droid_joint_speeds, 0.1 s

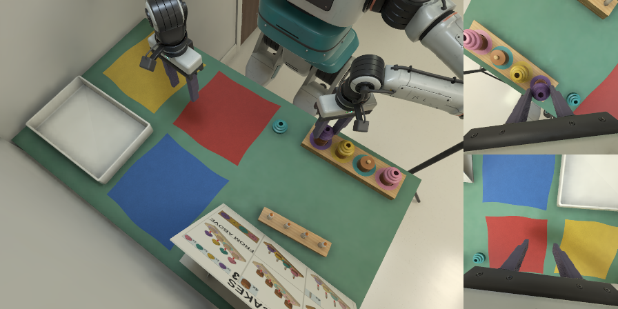R joints 98 27 -89 92 -83 95 -115, 477 -105 915, 0 0 -100, 0 -100 0, 64. L joints 83 74 -81 139 91 -93 116, 298 269 858, 0 0 -100, 77 -64 0, 47. Torso joints 284. Base. Camera 749 289 1590, -28 -23 -93, -64 77 0

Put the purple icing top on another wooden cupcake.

[0.00, 0.00, 0.00, 0.00, 0.00, 0.00, 0.00, 0.50, -0.03, -0.08, -0.03, -0.04, -0.04, -0.02, 0.04, 0.69, 0.000, 0.000, 0.000, 0.00]
